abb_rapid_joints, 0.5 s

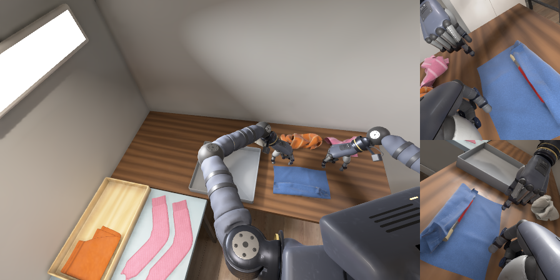R joints 72 36 -83 73 116 -68 -56, 543 -118 77, -20 4 -98, 5 100 3, 39, tips 15 8 125, 15 82 125, 7 43 74, -10 40 66, -21 39 59. L joints 84 31 -106 71 132 -55 -65, 552 99 57, -15 -2 -99, -3 100 -2, 40, tips 15 -7 125, 16 -82 125, 6 -43 75, -10 -40 66, -22 -39 60. Torso joints 670. Base. Camera -27 213 972, 58 24 -78, 21 -97 -14
T_ROB_R: MoveAbsJ [71.9,35.7,-82.6,73.3,115.6,-68.0,-56.0], vmax, fine, tool0;
T_ROB_R: g_MoveTo 39.4;
T_ROB_R: Set_thumb [15.2,8.3,124.7];
T_ROB_R: Set_index [15.0,81.9,125.3];
T_ROB_R: Set_middle [6.7,43.5,74.1];
T_ROB_R: Set_ring [-10.0,40.1,66.5];
T_ROB_R: Set_little [-21.0,38.6,59.3];
T_ROB_L: MoveAbsJ [83.7,31.5,-106.3,71.4,132.0,-55.1,-64.9], vmax, fine, tool0;
T_ROB_L: g_MoveTo 40.4;
T_ROB_L: Set_thumb [15.2,-7.4,124.6];
T_ROB_L: Set_index [15.5,-82.0,125.4];
T_ROB_L: Set_middle [6.1,-43.4,74.6];
T_ROB_L: Set_ring [-9.9,-40.4,66.0];
T_ROB_L: Set_little [-21.6,-39.4,59.7];
Set_torso [670.0];
Set_base [0.0,0.0,0.0];

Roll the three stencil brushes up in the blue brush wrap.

T_ROB_R: MoveAbsJ [71.2,30.1,-83.1,67.0,115.1,-68.4,-58.2], vmax, fine, tool0;
T_ROB_R: g_MoveTo 29.3;
T_ROB_R: Set_thumb [15.1,15.0,124.7];
T_ROB_R: Set_index [15.0,73.4,125.4];
T_ROB_R: Set_middle [6.1,43.5,74.7];
T_ROB_R: Set_ring [-9.9,40.2,67.0];
T_ROB_R: Set_little [-20.7,38.6,59.3];
T_ROB_L: MoveAbsJ [81.5,28.7,-105.5,65.1,134.1,-59.1,-66.6], vmax, fine, tool0;
T_ROB_L: g_MoveTo 29.5;
T_ROB_L: Set_thumb [15.2,-15.6,124.5];
T_ROB_L: Set_index [15.5,-73.6,125.3];
T_ROB_L: Set_middle [6.1,-43.4,74.5];
T_ROB_L: Set_ring [-9.9,-40.4,66.6];
T_ROB_L: Set_little [-20.6,-39.4,59.7];
Set_torso [671.3];
